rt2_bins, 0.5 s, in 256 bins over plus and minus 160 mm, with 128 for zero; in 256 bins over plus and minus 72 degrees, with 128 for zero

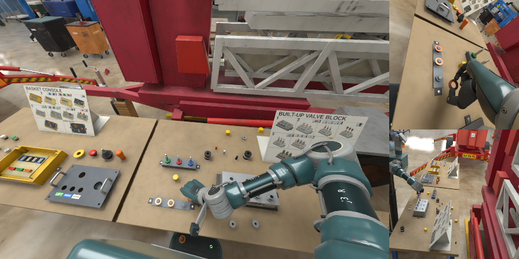R 270 60 55, 0 0 -100, 45 89 1, 13, tips 18 26 107, 18 65 108, 6 43 66, -10 41 59, -22 40 54. Base. Camera 130 14 697, 64 13 -76, 19 -98 0

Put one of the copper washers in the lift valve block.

0 181 50 158 128 128 133 255 128 128 128 128 128 128 128 129 128 127 130 126 128 129 127 128 128 128
